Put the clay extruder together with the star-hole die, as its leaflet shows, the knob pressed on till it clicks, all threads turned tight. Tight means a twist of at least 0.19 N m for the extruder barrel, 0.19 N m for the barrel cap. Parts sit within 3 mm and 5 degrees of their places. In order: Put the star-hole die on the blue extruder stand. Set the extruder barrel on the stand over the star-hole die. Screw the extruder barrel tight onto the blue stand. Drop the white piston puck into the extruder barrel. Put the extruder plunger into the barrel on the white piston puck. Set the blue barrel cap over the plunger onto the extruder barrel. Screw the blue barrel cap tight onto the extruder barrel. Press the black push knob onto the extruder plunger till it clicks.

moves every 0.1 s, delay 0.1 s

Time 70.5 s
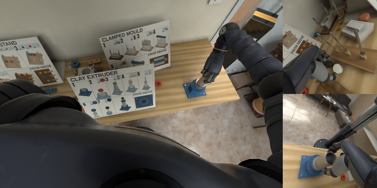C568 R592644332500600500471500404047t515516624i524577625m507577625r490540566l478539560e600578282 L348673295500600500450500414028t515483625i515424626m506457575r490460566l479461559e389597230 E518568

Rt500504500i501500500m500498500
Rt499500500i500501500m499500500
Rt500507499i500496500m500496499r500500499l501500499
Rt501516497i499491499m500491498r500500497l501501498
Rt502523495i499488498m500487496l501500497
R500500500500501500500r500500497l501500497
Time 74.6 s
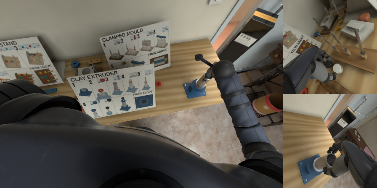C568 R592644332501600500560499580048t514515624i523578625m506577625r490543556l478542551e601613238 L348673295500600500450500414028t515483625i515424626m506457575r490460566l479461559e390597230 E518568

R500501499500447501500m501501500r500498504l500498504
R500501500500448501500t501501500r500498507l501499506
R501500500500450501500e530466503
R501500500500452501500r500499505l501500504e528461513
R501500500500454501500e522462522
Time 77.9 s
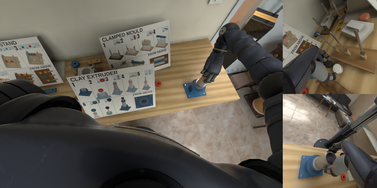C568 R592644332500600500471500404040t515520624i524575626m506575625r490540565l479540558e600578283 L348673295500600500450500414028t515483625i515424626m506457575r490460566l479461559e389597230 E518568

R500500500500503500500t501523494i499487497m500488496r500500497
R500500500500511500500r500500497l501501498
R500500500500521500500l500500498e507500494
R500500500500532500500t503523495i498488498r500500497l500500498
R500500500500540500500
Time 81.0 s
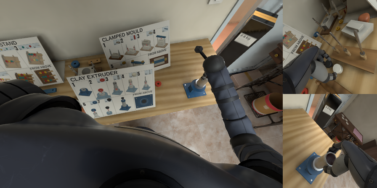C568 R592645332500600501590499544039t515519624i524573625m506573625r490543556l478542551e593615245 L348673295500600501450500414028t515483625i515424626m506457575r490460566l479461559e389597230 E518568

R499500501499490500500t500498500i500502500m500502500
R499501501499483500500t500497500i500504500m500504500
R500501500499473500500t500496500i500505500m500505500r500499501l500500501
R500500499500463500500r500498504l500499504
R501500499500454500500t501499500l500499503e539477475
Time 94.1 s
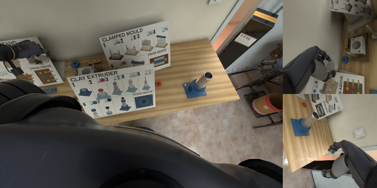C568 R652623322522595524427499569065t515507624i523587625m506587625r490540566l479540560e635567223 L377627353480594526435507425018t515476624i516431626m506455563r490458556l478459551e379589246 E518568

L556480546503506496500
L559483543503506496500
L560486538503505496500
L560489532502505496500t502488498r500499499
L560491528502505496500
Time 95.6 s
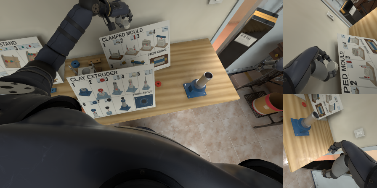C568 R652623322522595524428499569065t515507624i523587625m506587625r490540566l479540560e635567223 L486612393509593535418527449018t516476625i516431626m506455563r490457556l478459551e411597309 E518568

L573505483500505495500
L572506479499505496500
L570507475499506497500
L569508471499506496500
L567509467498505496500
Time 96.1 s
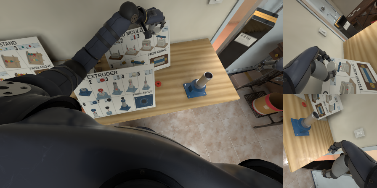C568 R652623322522595524427499569065t515507624i523587625m506587625r490540566l479540560e635567223 L526615383519593532416532457018t516476625i516431626m506455563r490457556l478459551e436604314 E518568

L565510464498504497500e541506494
L563510461495505500500e540499499
L560511458491505504500e546495500
L557512457490504507500
L554512456490504509500e549486499
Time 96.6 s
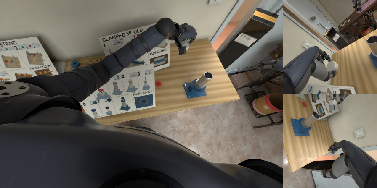C568 R652623322522595524427499569065t515507624i523587625m506587625r490540566l479540560e635567223 L562621362522595521412529462018t516476625i516431626m506455563r490457556l478459551e461605312 E518568

L548512457490504509500e540477507
L540511461492503509500e533472510
L530511467494503508500e528474508
L524509472495502506500e524477505
L519507477496502505500e520481502
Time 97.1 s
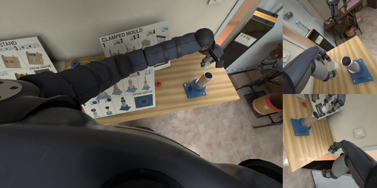C568 R652623322522595524428499569065t515507624i523587625m506587625r490540566l479540560e635567223 L586628339506600504407507465018t516476625i516431626m506455563r490457556l478459551e482594314 E518568

L514505483497501504500e516484501
L507503491
hold
hold
L499499500
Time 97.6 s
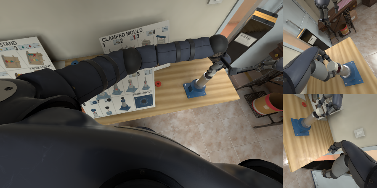C568 R652623322522595524427499569065t515507624i523587625m506587625r490540566l479540560e635567223 L592631331500600500406500466018t516476625i516431626m506455563r490457556l478459551e489587315 E518568

hold
L500502500500501500500
L499504501e498498502
L499505502e498497503
L499505502e498497503
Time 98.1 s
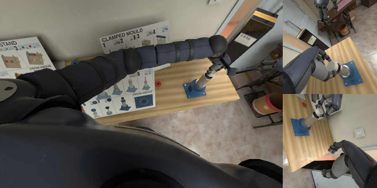C568 R652623322522595524427499569065t515507624i523587625m506587625r490540566l479540560e635567223 L592632332500600500406500467018t516476625i516431626m506455563r490457556l478459551e489587315 E518568

L499505501e499497503
L499505500e499496503
L500505500e499496503
L500505500e499497502
L500504500e499497502
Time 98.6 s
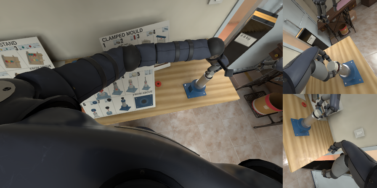C568 R652623322522595524427499569065t515507624i523587625m506587625r490540566l479540560e635567223 L592635332500600500406500467018t516476625i516431626m506455563r490457556l478459551e489585317 E518568

L499504500e499496503
L499505500e499496503
L500505501e500497501
L499505501e500497502
L500505500e500496502
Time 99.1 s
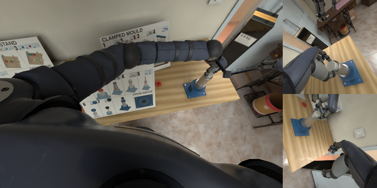C568 R652623322522595524427499569065t515507624i523587625m506587625r490540566l479540560e635567223 L592637332500600500406500467018t516476625i516431626m506455563r490457556l478459551e489583318 E518568

L500505500e500497501
L499500500e500501500
hold
L500500500
hold
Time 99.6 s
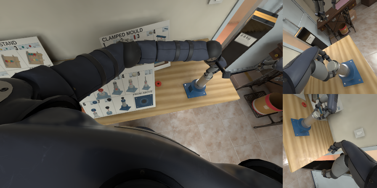C568 R652623322522595524427499569065t515507624i523587625m506587625r490540566l479540560e635567223 L592638332500600500406500467018t516476625i516431626m506455563r490457556l478459551e489582319 E518568

hold
hold
Lt500490498i500510498
Lt500496499i500504499
Lt500501500i500499500e500496502
Lt500502500i501498500
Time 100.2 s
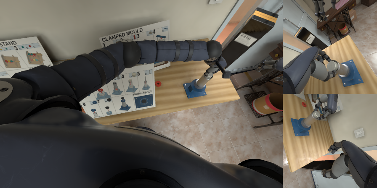C568 R652623322522595524427499569065t515507624i523587625m506587625r490540566l479540560e635567223 L592638332500600500406500467019t516477625i515431626m506455563r490457556l478459551e489583318 E518568

Lt500503500i501497500
Lt500504500i500496500
Lt500507500i500492500m500501505r500501502l500502502
Lt499505500i499494500m500501506r500502506l500502505
Lm500500506r500501505l501502505
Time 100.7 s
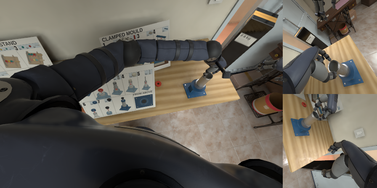C568 R652623322522595524427499569065t515507624i523587625m506587625r490540566l479540560e635567223 L592638332500600500406500467028t516483625i516424626m506455565r490458557l478460552e489582319 E518568

Lm500500506r500501503l500500503
Lm500501505r500502503l500500502
L500499500m500501504r500502503l500500502
L500498500r500501503l501501503e500494503
L500494500r500500502l501500502e499492504
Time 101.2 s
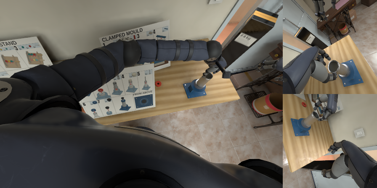C568 R652623322522595524427499569065t515507624i523587625m506587625r490540566l479540560e635567223 L592638332500600500406500467030t515485625i515422626m506457574r490461564l478461558e489581319 E518568

L499490500e498493504
L499485500r500499501l500500501e498493505
L500482500r500499501e499489506
L500487500e500489505
hold
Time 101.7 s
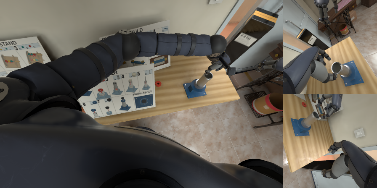C568 R652623322522595524427499569065t515507624i523587625m506587625r490540566l479540560e635567223 L592631332500600500406500467030t515485625i515422626m506456574r490460566l479461560e489576322 E518568

hold
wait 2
Lt500502500i501497500m500500503
Lt500510501i503488501m499498519
Lt500520500i505482501m498478541
Lt500524499i506477499m499453547
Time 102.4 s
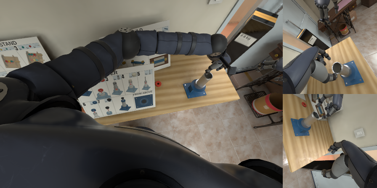C568 R652623322522595524427499569065t515507624i523587625m506587625r490540566l479540560e635567223 L592631332500600500406500467035t515487625i516418626m506457579r490460566l479461560e488576322 E518568

Lt500518497i506484498m501441531
Li504491498m502464511
Lt500503499i502497499m501478500
hold
hold
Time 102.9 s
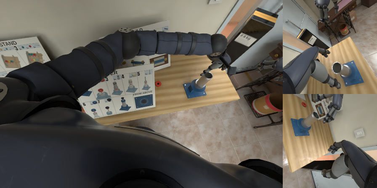C568 R652623322522595524427499569065t515507624i523587625m506587625r490540566l479540560e635567223 L592631332500600500406500467096t515511623i523395625m506400626r490460566l479461560e489576322 E518568

hold
hold
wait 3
L489494509503501495500t500487501i500507500m500508500
L476488518505503491500t500483501i500511500m500512500
L464487526508504489500t500485501i500511500m500512500
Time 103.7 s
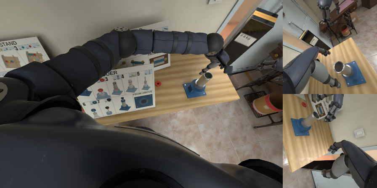C568 R652623322522595524427499569065t515507624i523587625m506587625r490540566l479540560e635567223 L588629335505600503405506468091t515506624i523401626m506398625r490460566l479461560e485576324 E518568

L458487529510504488500t500488500i500510500m500512500
L454489530512504488500t500486500i500512500m500512500
L452492529512504489500t500486500i500512500m500512500e438502508
L451494528510505494500t500488500i500511500m500512500
L450496526507505499500t500491500i500512500m500512500
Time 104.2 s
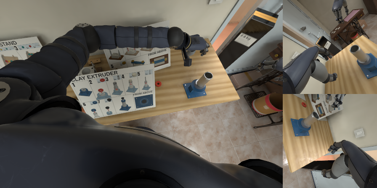C568 R652623322522595524427499569065t515507624i523587625m506587625r490540566l479540560e635567223 L566623351526594522407531479050t515484624i523419625m506417625r490460566l479461560e454579332 E518568

L449497525505504502500t500492500i500512500m500512500
L447498523504503504500t500501500i500501500m500501500
L446500520503504505500t500495499i500503499m500503499r500500499l500499499
L446501518502504506500t500501500i500501500m500502500r500500501l500499500e462470498
L446502515502504506500t500496499i500505499m500504499r499500500e463470495
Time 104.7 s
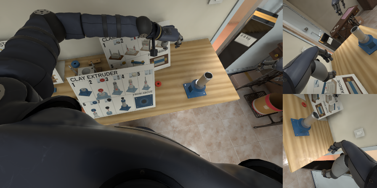C568 R652623322522595524427499569065t515507624i523587625m506587625r490540566l479540560e635567223 L537622364524593528404527490033t515476624i523429625m506427625r490460565l479461559e428569333 E518568

L445503512502504506500t500494498i500505499m500504499r500500498l501500498e463473491
L444504509502504506500t500501500i501500500m501500500r499500500l500501500
L444505507502504506500t500498500i500500501m500501500r501500500
L444507504502504506500t500502501i500499501m500501501r500500502
L444507501501504506500t500499500m500501500r500500501
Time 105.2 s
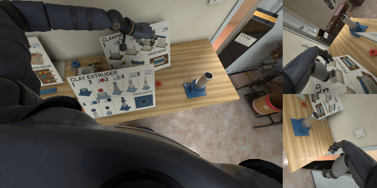C568 R652623322522595524427499569065t515507624i523587625m506587625r490540566l479540560e635567223 L506624370516594531402517498027t515473624i524432625m506431625r490460565l478461559e408556327 E518568

L444508498501504506500t500501501m500501501
L444509495501504506500t500498500i500502500m500501500
L445511491500504506500t500501501i500501500m500500501
L446511488500504506500i501500500e474496473
L447512485500505506500t500501500i500499500e476494473
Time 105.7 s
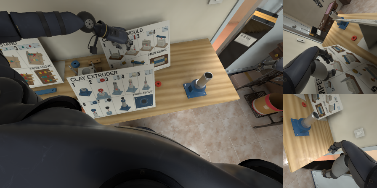C568 R652623322522595524427499569065t515507624i523587625m506587625r490540566l479540560e635567223 L475629368508594532400507505025t515473624i524434626m506432626r490460566l478461559e390556313 E518568

L448514483499505506500m500501500e478494473
L449514480496504506500
L451515478492504506500
L453517476488504505500
L456518474486505503500
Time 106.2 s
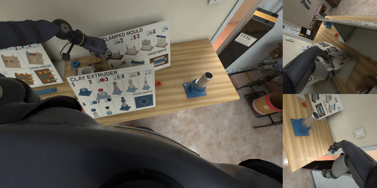C568 R652623322522595524427499569065t515507624i523587625m506587625r490540566l479540560e635567223 L446636357500597524401497513026t515474624i524433626m506433626r490460566l478461559e378552299 E518568

L461517475486505501500
L467516476488504500500
L475515480490503500500
L482512484493502500500
L490507491496501500500
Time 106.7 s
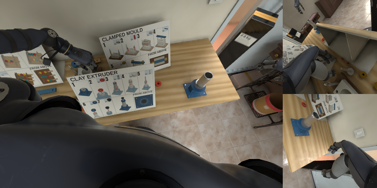C568 R652623322522595524427499569065t515507624i523587625m506587625r490540566l479540560e635567223 L427646342500600501402500522026t515474624i524433626m506433626r490460566l478461559e375552294 E518568

hold
hold
hold
L500510499
L499521498
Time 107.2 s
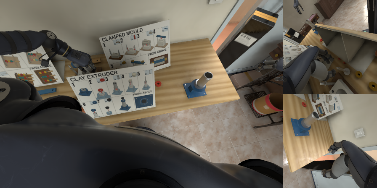C568 R652623322522595524427499569065t515507624i523587625m506587625r490540566l479540560e635567223 L426648342500600500402500522026t515474624i524433626m506433626r490460566l478461559e376553294 E518568

L499526499
L500524501
L500519501
L500514500
L500508499
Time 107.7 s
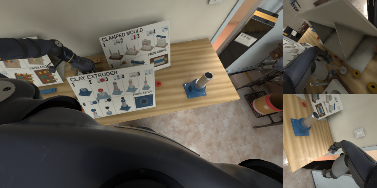C568 R652623322522595524427499569065t515507624i523587625m506587625r490540566l479540560e635567223 L426659341500600500402500522026t515474624i524433626m506433626r490460566l478461559e378557298 E518568

hold
hold
Lt500496500i500505500m500505499
Lm500506499
Lt500496500i500506500m500506500
Lt500496500i500506500m500505500
